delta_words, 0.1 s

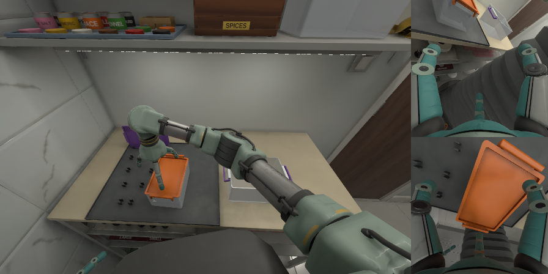R -183 497 364, 1 100 -1, 98 -1 -20, 142, tips 0 -87 143, 75 43 144, -75 44 144. L -239 528 36, 69 32 64, 44 -90 -2, 142, tips 0 82 147, 71 -41 147, -71 -41 147. Base. Camera 640, 0 67 74, 100 0 0

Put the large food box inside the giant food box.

R left 14 down 1 tipaway 1 ccw 5t500501500i500500500m500500500 L right 0 B500500500
